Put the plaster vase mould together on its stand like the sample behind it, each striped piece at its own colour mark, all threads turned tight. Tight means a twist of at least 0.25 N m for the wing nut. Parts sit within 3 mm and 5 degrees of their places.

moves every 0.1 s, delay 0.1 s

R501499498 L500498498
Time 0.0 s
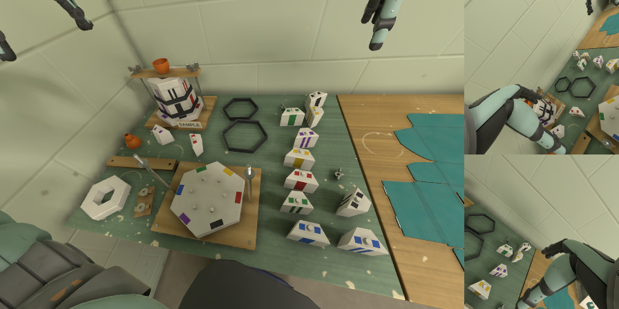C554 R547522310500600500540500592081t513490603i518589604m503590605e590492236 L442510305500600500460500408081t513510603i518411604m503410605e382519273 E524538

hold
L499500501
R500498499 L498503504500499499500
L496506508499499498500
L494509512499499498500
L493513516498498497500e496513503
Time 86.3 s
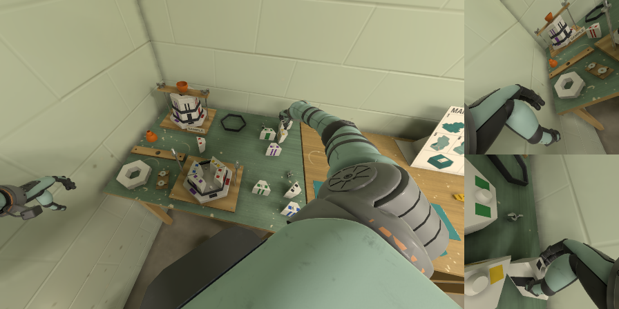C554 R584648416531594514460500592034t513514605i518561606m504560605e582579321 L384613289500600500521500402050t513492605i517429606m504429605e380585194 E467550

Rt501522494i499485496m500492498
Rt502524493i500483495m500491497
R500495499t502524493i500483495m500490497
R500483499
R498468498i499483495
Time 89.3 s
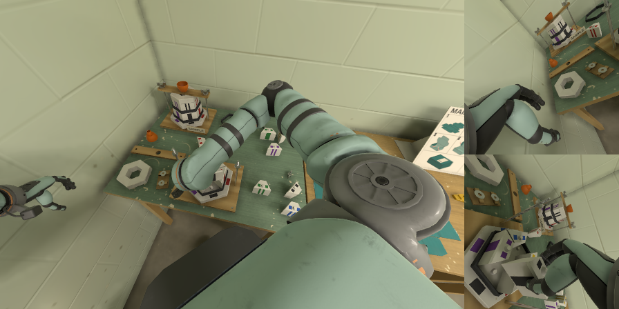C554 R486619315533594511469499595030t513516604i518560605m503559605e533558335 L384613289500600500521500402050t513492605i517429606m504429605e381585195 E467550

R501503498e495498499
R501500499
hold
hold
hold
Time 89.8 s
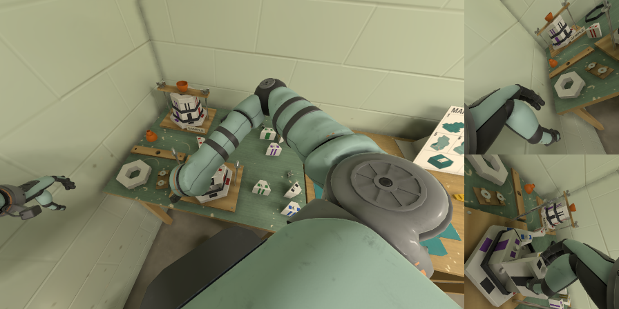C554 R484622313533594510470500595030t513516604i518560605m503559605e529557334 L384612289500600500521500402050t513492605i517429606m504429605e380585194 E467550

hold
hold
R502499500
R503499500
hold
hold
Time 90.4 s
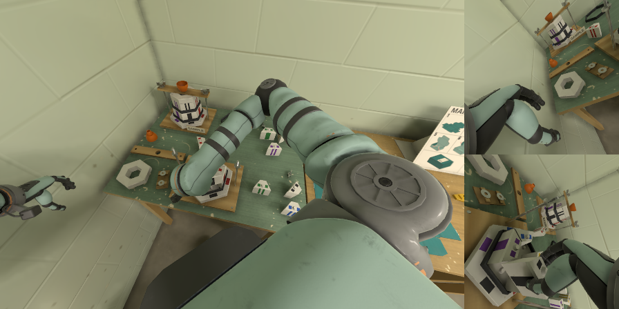C554 R485622313533594510470500595030t513516604i518560605m503559605e530558334 L384612289500600500521500402050t513492605i517429606m504429605e380585194 E467550

R502509499501500500500e497504498
R502519498502499500500e494508497
R501520500
R500518501
R500513501
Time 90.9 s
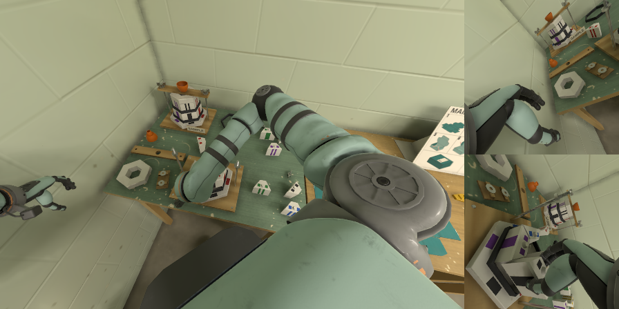C554 R485630314533594512469499595030t513516604i518560605m503559605e529561334 L384613289500600500521500402050t513492605i517429606m504429605e380585194 E467550

R501510500t500524493
R502508500
R502508500
R501508500
R501508500
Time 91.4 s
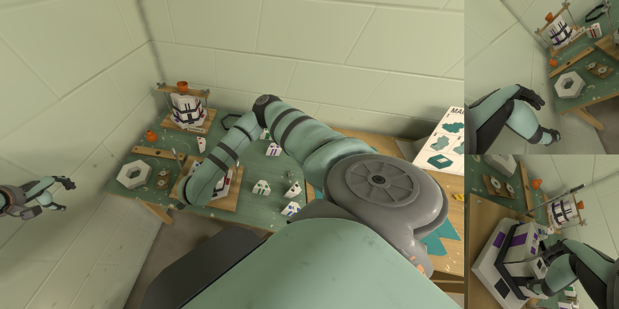C554 R485637314533594512469499595030t512516604i518559605m503559605e529567332 L384613289500600500521500402050t513492605i517429606m504429605e380585195 E467550

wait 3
Rt501519495i499488497m500493498
Rt500507499i500496499m500498499
R503499500t500499500i500501500m500501500
R503497500t500499500i500501500m500501500
R502486500t500499500i500502500m500502500
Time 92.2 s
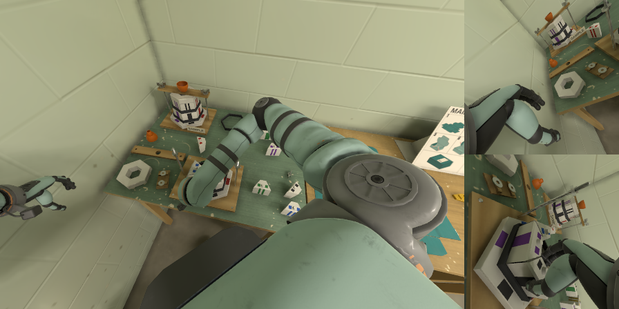C554 R485638314533594512469499595034t512514604i518561605m503560605e530569332 L384613289500600500521500402050t513492605i517429606m504429605e380585195 E467550

R503474504t500498500i500502500m500502500
R510471520500502501500t500495500i500505500m500506500
R518473536499504503500t500491500i500510500m500511500e545483511
R524482547499505504500t500493500i500510500m500510500
R528491553499506505500
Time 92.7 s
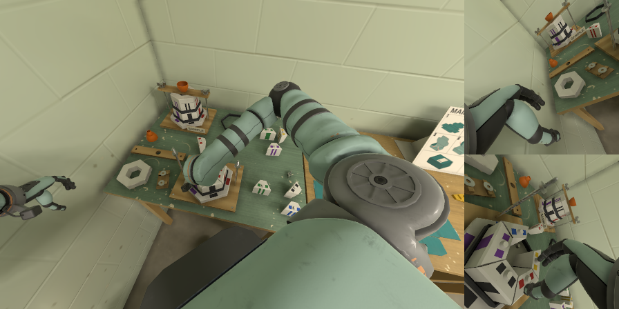C554 R490626326530595510473499596049t512508604i518569605m503569605e540560336 L384613289500600500521500402050t513492605i517429606m504429605e381585195 E467550

R528496554499506505500
R528498554499507505500
R529498552499507506500
R532498550499507506500
R537499547500507506500
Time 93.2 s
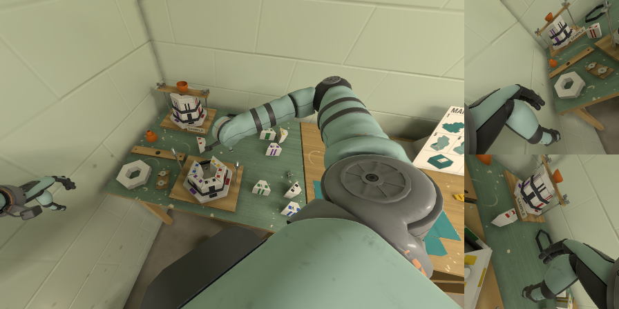C554 R506625355521598503486500599055t512505604i518573605m503573605e568555334 L384613289500600500521500402050t513492605i517429606m504429605e380585194 E467550

R541499544500507507500
R544498541500507507500e528486488
R547498538500507506500
R549498535500507506500
R550499533500507506500
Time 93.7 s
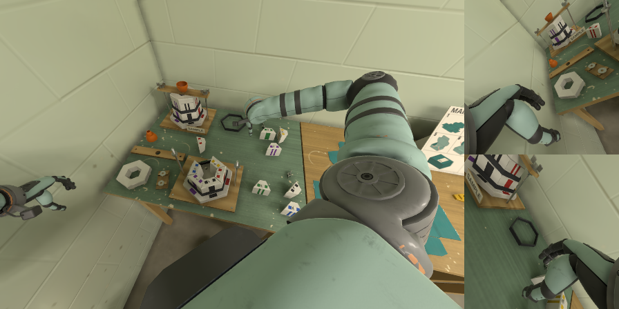C554 R529625378510600500499500600055t512505604i518573605m503573605e585548327 L384613289500600500521500402050t513492605i517429606m504429605e380585194 E467550

R549501532500507505500
R546504530501506505500
R539509525501504504500
R530515518501503502500
R517518510501502501500
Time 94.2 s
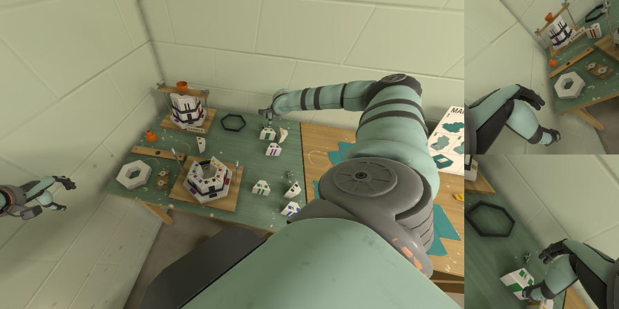C554 R554629395501600500510500600055t512505604i518573605m503573605e593547322 L384613289500600500521500402050t513492605i517429606m504429605e380585194 E467550

R505518503
R501510499
hold
hold
hold
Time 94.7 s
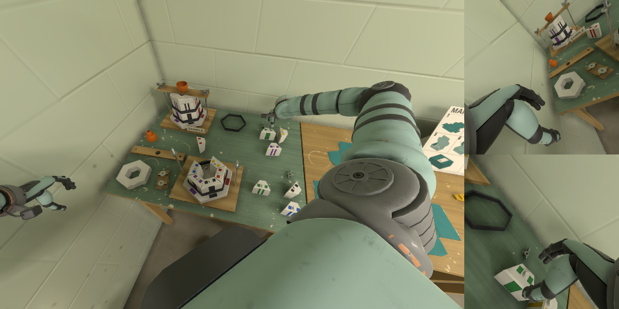C554 R557635396500600500511500599055t512505604i518573605m503573605e592551322 L384613289500600500521500402050t513492605i517429606m504429605e380585194 E467550

hold
hold
R498499499
R498498499
hold
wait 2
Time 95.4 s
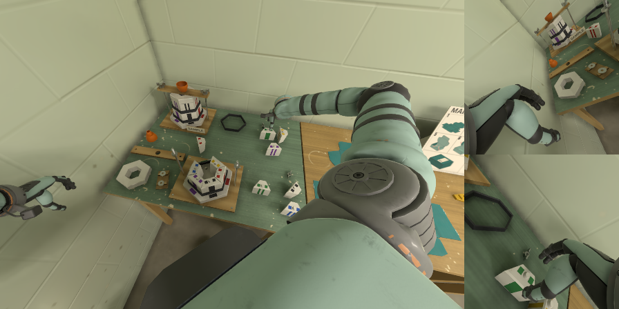C554 R556635396500600500511500599055t512505604i518573605m503573605e592551322 L384613289500600500521500402050t513492605i517429606m504429605e380585194 E467550

R500506499
R500514499
R500515500500501500500
R500512499
R501505499500500500500
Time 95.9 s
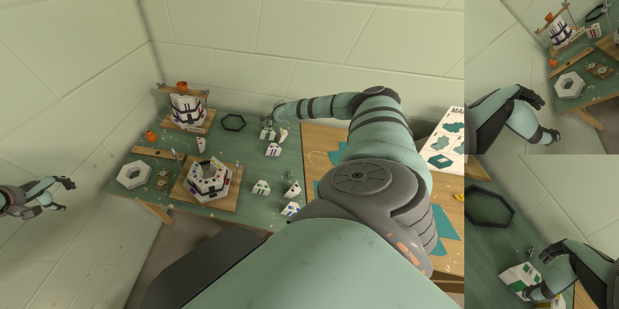C554 R556641397500600500512500599055t512505604i518573605m503573605e590555323 L384613289500600500521500402050t513492605i517429606m504429605e380585194 E467550

R500500499
hold
hold
Re497496502
Re493490505
Re489486508
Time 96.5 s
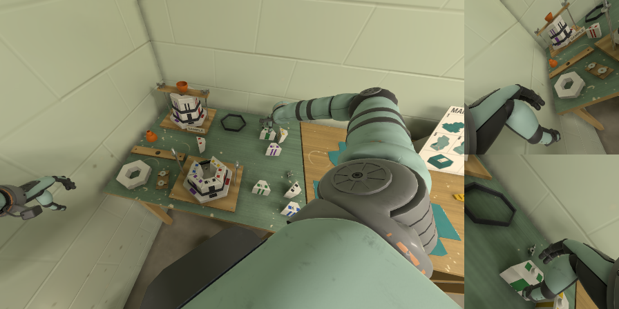C554 R556642397500600500512500599055t512505604i518573605m503573605e589555324 L384613289500600500521500402050t513492605i517429606m504429605e380585194 E467550

Re488486508
Re486484508
Re485485508
Re483485508
Re481487509
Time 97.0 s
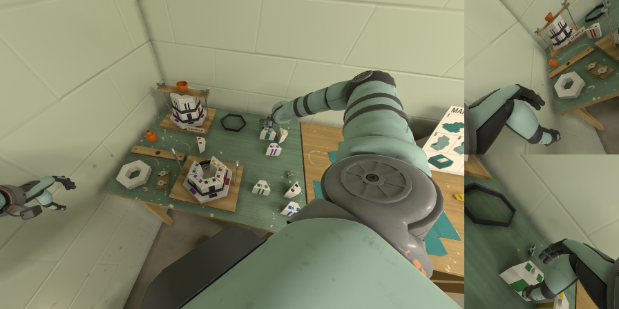C554 R556642397500600500512500599055t512505604i518573605m503573605e583547328 L384613289500600500521500402050t513492605i517429606m504429605e380585194 E467550

Re481488508
Re478487508
Re480490507
hold
hold
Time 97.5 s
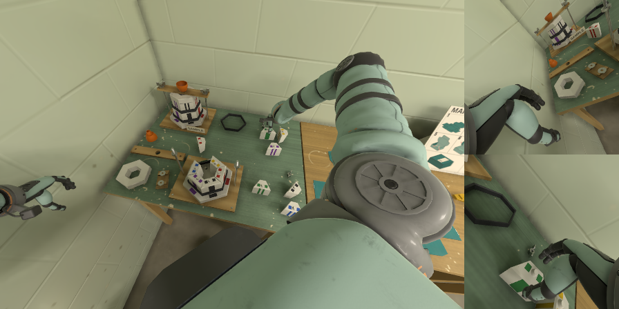C554 R556642397500600500512500599055t512505604i518573605m503573605e573540332 L384612289500600500521500402050t513492605i517429606m504429605e380585194 E467550

hold
R501506498t500504500i500497500m500497500
R501512498t500506500i500495500m500495500e501513500
R501512498i500495500m500495500e503516500
R501509498t500505500i500495500m500495500e501511500
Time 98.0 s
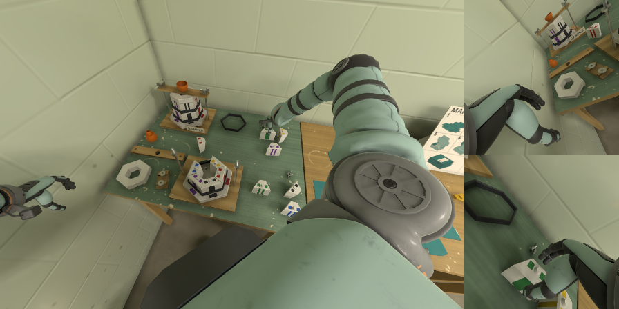C554 R556645396500600500512500599050t512508604i518571605m503570605e573543332 L384612289500600500521500402050t513492605i517429606m504429605e380585194 E467550

R501505498t500504500i500495500m500495500e500507500
Rt500504500i500495500m500495500e501505500
Rt500504500i500495500m500495500
Rt500504500i500495500m500495500
Rt500504500i500495500m500501500
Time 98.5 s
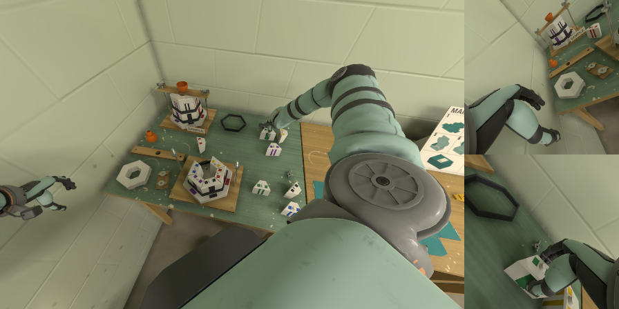C554 R557648396500600500512500599036t512514604i518563605m503563605e574546332 L384613289500600500521500402050t513492605i517429606m504429605e380585194 E467550

Ri500498500m500499500
Rt501513498i500493499m500496499
Rt502522495i499487497m500492498
Rt502524493i499485496m501492498
R499497498500499500500t503525492i499483495m501490497
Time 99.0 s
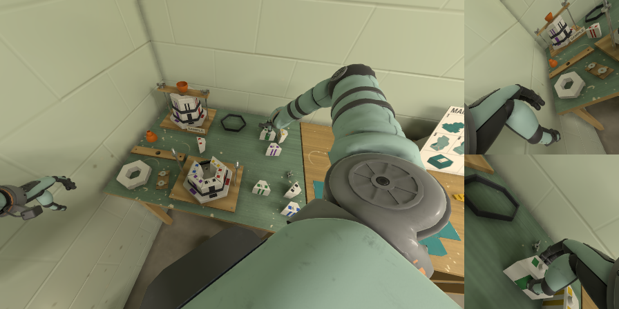C554 R557648396500600500512500599032t512516605i518561606m503562605e574546332 L384613289500600500521500402050t513492605i517429606m504429605e380585194 E467550

R494489494500496500500e508495497
R487479489500491500500t502524493e515489494
R477475482500480500500
R469476476500470500500
R467479474500466501500
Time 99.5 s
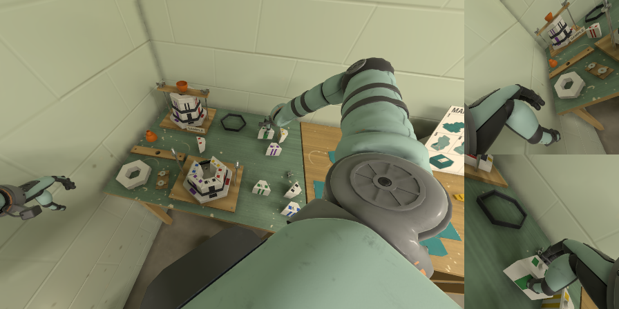C554 R552642393500600500500500600031t513517604i517561605m504561605e580541329 L384612289500600500521500402050t513492605i517429606m504429605e380585194 E467550

R469482475499465501500
R471484477499464500500
R472485478500464500500
R473485479500465501500
R474485479499464500500
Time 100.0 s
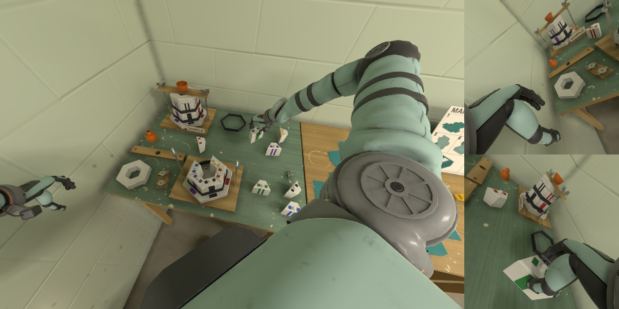C554 R534632379500600501434500575031t513517604i517560605m504561605e581533327 L384612289500600500521500402050t513492605i517429606m504429605e380585194 E467550

R475486480499464500500e482490506
R475486481499464500500e486496505
R476487480499464500500e487499505
R477487480500465500500e491505505
R477486481500465500500e490508506
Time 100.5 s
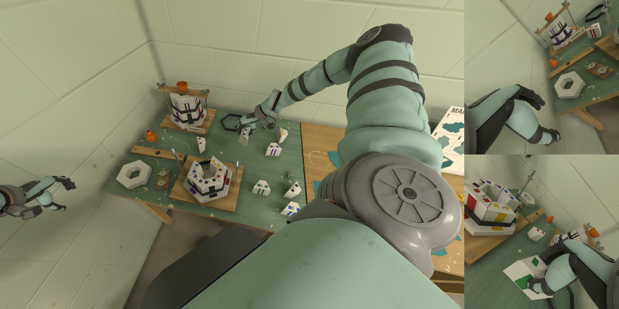C554 R520626369500600500401500517031t513517604i517560605m504561605e574528329 L384613289500600500521500402050t513492605i517429606m504429605e380585194 E467550

R477487481499464500500e487510507
R476486481499464500500e482508508
R476487481500465499500
R476487481500465500500
R476487480500465500500
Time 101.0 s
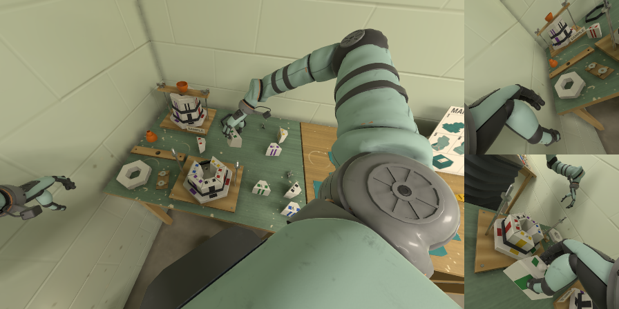C554 R506619359500600500413500451031t513517604i517560605m504561605e566531333 L384613289500600500521500402050t513492605i517429606m504429605e380585194 E467550

R475485480500465500500
R474485479500465500500
R473486478500465500500
R472487478500465500500
R470492476500466500500
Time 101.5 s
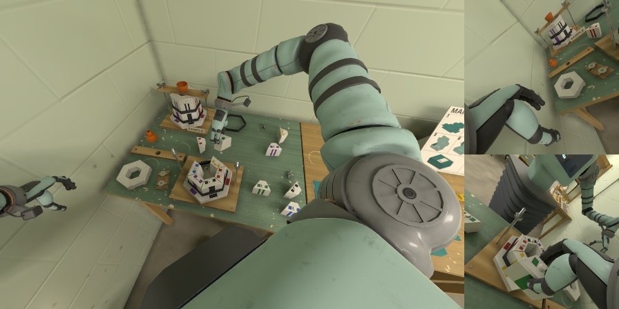C554 R492612349500600500463500407031t513517604i517560605m504561605e547530335 L384613289500600500521500402050t513492605i517429606m504429605e380585194 E467550

R469498475500467500500
R476511480500470500500
R485521487500475500500
R494523494500484500500
R500518498500492500500
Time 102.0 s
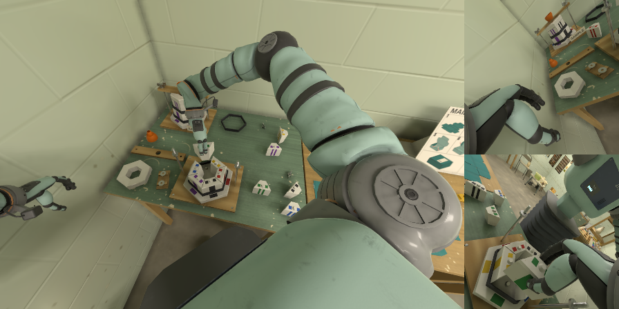C554 R478616338500600500522500402031t513517604i517560605m504561605e525534333 L384613289500600500521500402050t513492605i517429606m504429605e381585194 E467550

R502510499500496500500
R502503499
R502500499
hold
hold
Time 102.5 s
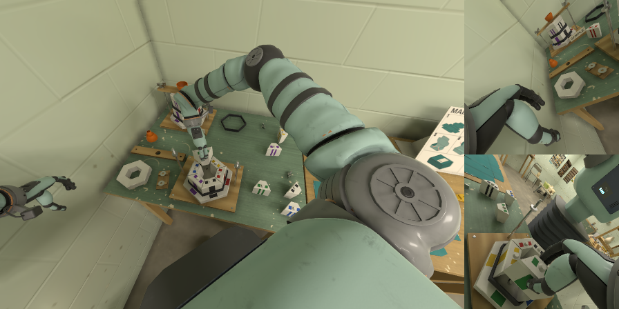C554 R477622338500600499530499405031t513517604i517560605m504561605e521539332 L384613289500600500521500402050t513492605i517429606m504429605e380585194 E467550

hold
R501498499
hold
R502498499t501525492i500483495
R503498499
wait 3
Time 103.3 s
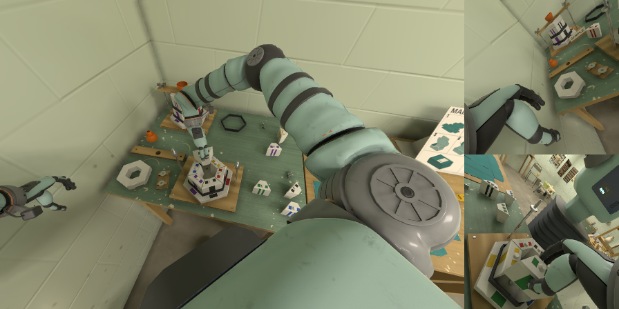C554 R478622338500600500530499405030t512517604i518560605m504561605e521539332 L384613289500600500521500402050t513492605i517429606m504429605e380585194 E467550

R500508501
R500518502499499500500
R500521500
R501519498
R502514498
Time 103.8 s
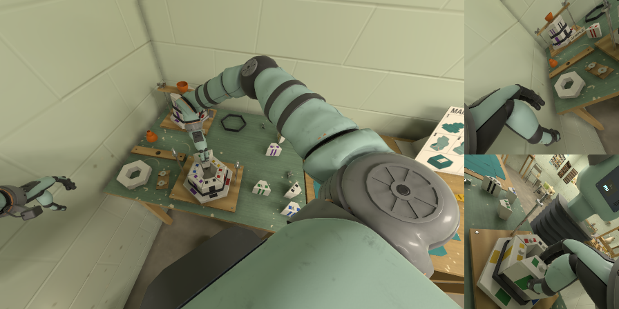C554 R477629338501600498531498405030t512517604i518560605m504561605e519545332 L384613289500600500521500402050t513492605i517429606m504429605e380585194 E467550

R502510498
R502508498
R502508499
R501508499
R501507499
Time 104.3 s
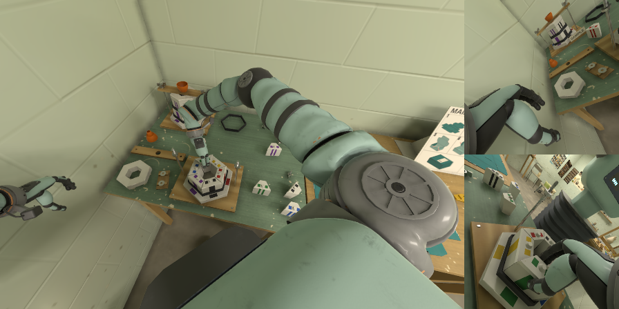C554 R477636338500600498531498405031t512517604i518560605m504561605e518550331 L384613289500600500521500402050t513492605i517429606m504429605e380585194 E467550

R501503499
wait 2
Rt502519495i500488497m499493498
Rt501507499i500496499m500498499
Rt500499500i500501500m500501500
R501497500t500499500i500501500m501501500
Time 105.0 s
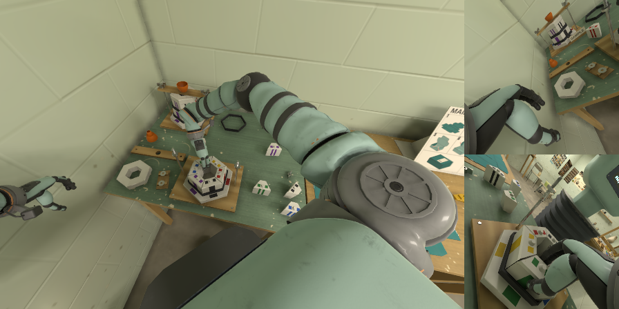C554 R477638338500600499531498405032t512516604i518561605m503562605e517552331 L384613289500600500521500402050t513492605i517429606m504429605e380585194 E467550

R501491500t500498500i500501500m500502500e498492499
R501482499t500498500i500502500m500502500
R501473499t500495500i500506500m500505500
R502466499t500493500i500508500m500507500
R502466499t501494500
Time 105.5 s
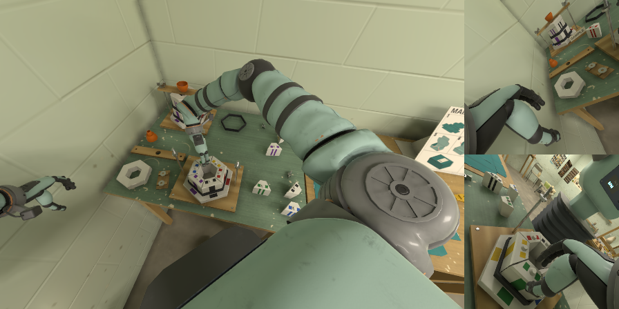C554 R477629338500600499531499405041t512512604i518566605m504566605e518545331 L384613289500600500521500402050t513492605i517429606m504429605e381585194 E467550

R501470499t501497500
R501477499
R501485499
R501492499
hold
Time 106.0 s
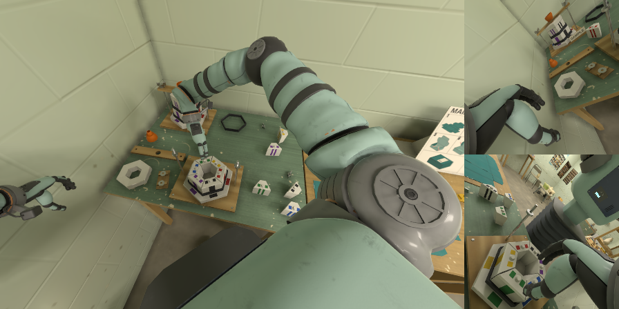C554 R477617338500600499531499405050t513508604i518570605m504570605e521535332 L384613289500600500521500402050t513492605i517429606m504429605e380585194 E467550

hold
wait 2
R505501508500507500500t500503500i499497500m500497500
R508504516499516500500t500509500i499492500m500492500
R511506522498525500500t500512500i500488500m500488500
R513508526497531500500t500504500i500498500m500499500
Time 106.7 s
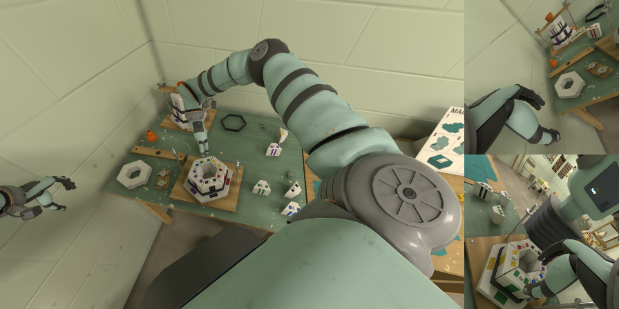C554 R479618341500600498519498402044t513511605i518567605m504567605e524537333 L384613289500600500521500402050t513492605i517429606m504429605e381585194 E467550

R513508527497534501500t501511498i500493499m500497499
R512507525498535501500t500502500i500496500m500496500
R512507523498535501500t500503500m500495500
R511506521498535502500t500501500i500498500m500499500
R510506520498535502500t501513497i500492498m500497499e527504502
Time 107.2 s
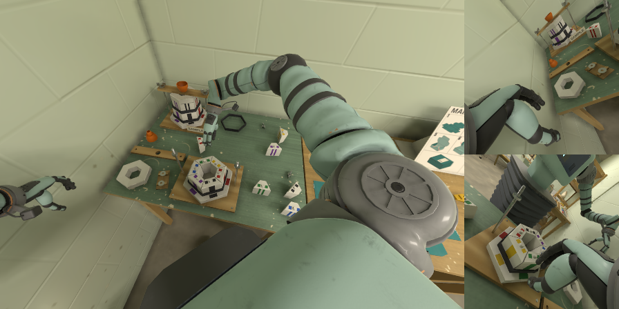C554 R485623355497600493456492410025t513521604i518558605m504559605e538544336 L384613289500600500521500402050t513492605i517429606m504429605e380585194 E467550

R510506520498535502500t500502500i500498500m500499500
R510505520498535503500t499497501i500502501
R510505519499535503500
R510505518499535503500i500503500
R509505518500535504500
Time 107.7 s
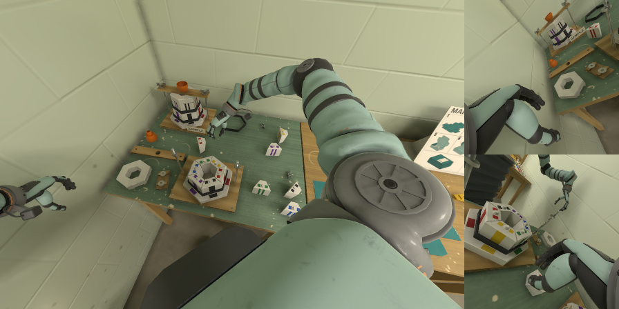C554 R490627367488599494410487458022t513523604i518556606m504558605e554546337 L384613289500600500521500402050t513492605i517429606m504429605e380585194 E467550

R509505518500535504500t500499500
R508505517500535503500
R508506517501535503500
R508505517502535503500
R509505517502535503500
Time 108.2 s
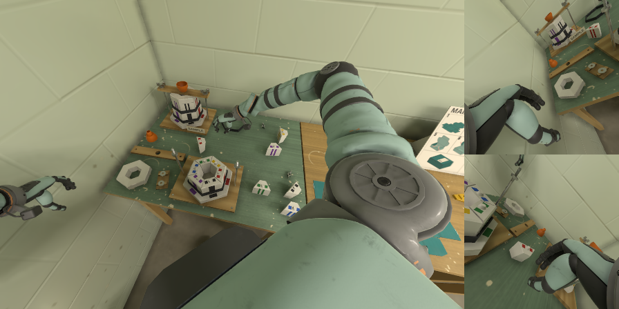C554 R494631378481598504405481524024t512521604i518558605m504558605e567547334 L384613289500600500521500402050t513492605i517429606m504429605e380585194 E467550

R508506517502534502500
R508506518503534502500
R507506519503535502500
R507506520503535502500
R507507520504535501500
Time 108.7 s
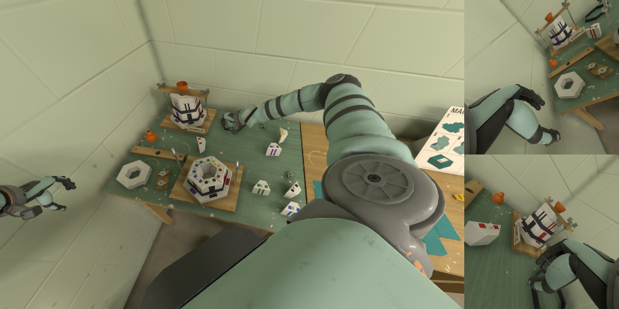C554 R500635390485597519442476578024t512521604i518558605m504558605e571554333 L384613289500600500521500402050t513492605i517429606m504429605e380585194 E467550

R508508522504535500500
R508508523503533500500e471521503
R507509522503530500500e467519502
R505509520503525500500
R504511515503516499500
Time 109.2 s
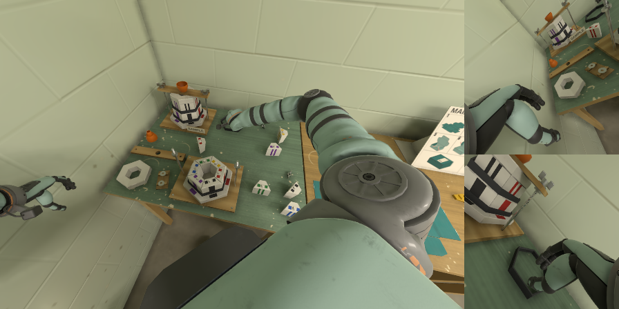C554 R506640403499596529500471596024t512521604i518558605m504558605e559565334 L384613289500600500521500402050t513492605i517429606m504429605e380585194 E467550

R503511509502508499500
R501506504501503500500
hold
hold
hold
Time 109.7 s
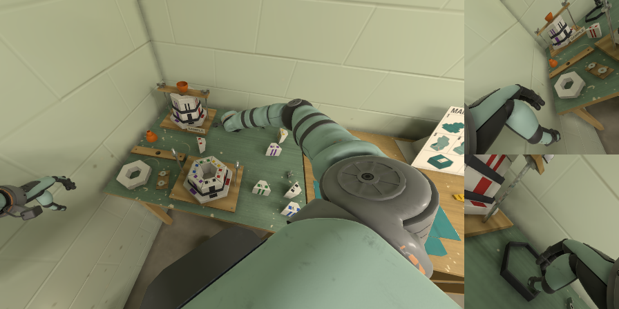C554 R507645408504595531516469594024t512521604i518558605m504558605e552571333 L384613289500600500521500402050t513492605i517429606m504429605e380585194 E467550

hold
hold
R500499500
hold
R500498499
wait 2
R500506498500501499500
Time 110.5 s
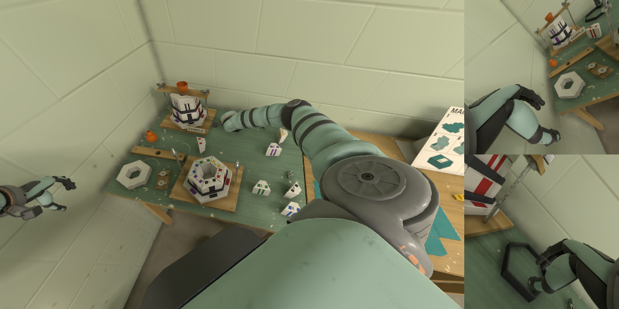C554 R507645409504595531516469594024t512521604i518558605m504558605e551571333 L384613289500600500521500402050t513492605i517429606m504429605e380585194 E467550

R501514498
R501515498
R501511498
R500505498
R501501499
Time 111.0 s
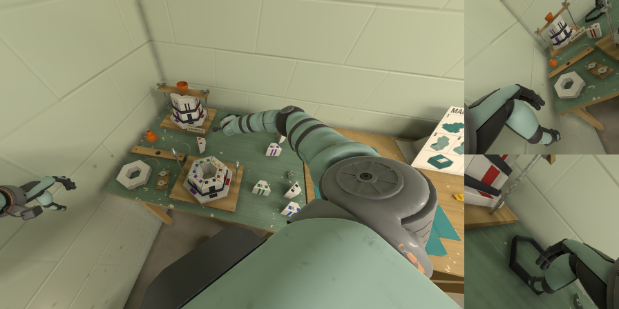C554 R507652408506595531516469594024t512521604i518558605m504558605e548575332 L384613289500600500521500402050t513492605i517429606m504429605e380585194 E467550

R501499499
hold
Rt500503500i500498500m500498500
R501503499t500505500i500495500m500495500
R501508499t500505500
R501509499t500504500i500495500m500495500
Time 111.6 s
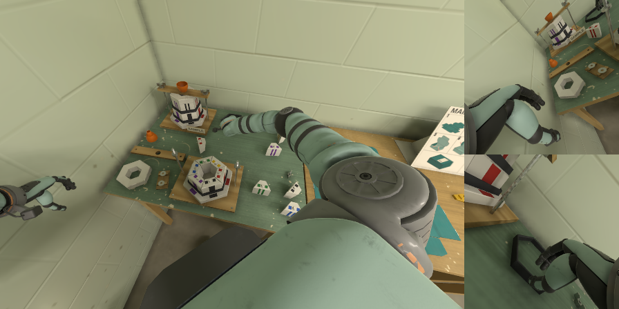C554 R507653408506595531516469594020t512523604i518556605m504556605e547576331 L384613289500600500521500402050t513492605i517429606m504429605e380585194 E467550

R501506500t500504500i500495500m500495500
Rt500504500i500495500m500495500
R501500499t500504500i500495500m500495500
R501499499t500505500i500495500m500495500
Rt500505500i500495500m500495500
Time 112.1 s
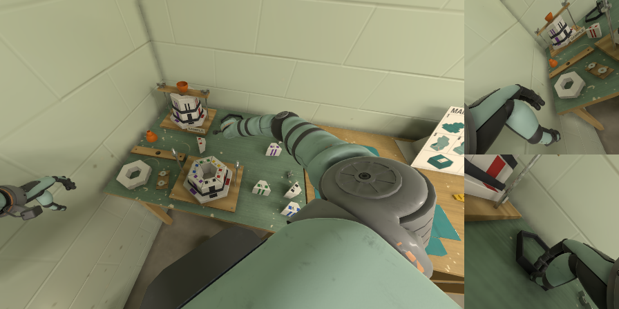C554 R507656408505595531516469594006t513529605i518548605m504548605e545579330 L384613289500600500521500402050t513492605i517429606m504429605e380585194 E467550

Rt500501500m500499500
Rt501506497i500496498m500498498
Rt501512495i499493496m500496497
Rt502516494i499492496m500495497
hold
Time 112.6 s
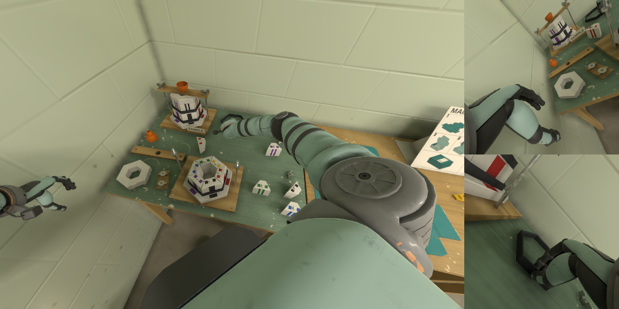C554 R507656408505595531516469594002t513531604i518545605m504546605e545579330 L384613289500600500521500402050t513492605i517429606m504429605e380585194 E467550

Ri499491497
Rt501513495i499491496
R500496499
R500485499e505489505
R501471498500499500500e513479509
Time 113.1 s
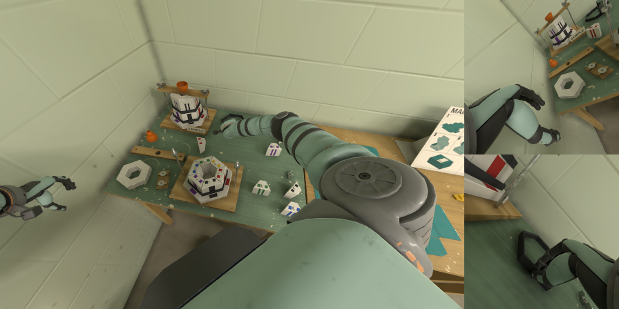C554 R507656408505595531516469594000t513533604i517546605m503546605e545579330 L384613289500600500521500402050t513492605i517429606m504429605e380585194 E467550

R499456496500497500500e522470510
R497446492500495500500e525465509
R491448480500494500500e524467506
R484454468500494500500e517473504
R477469457499493500500
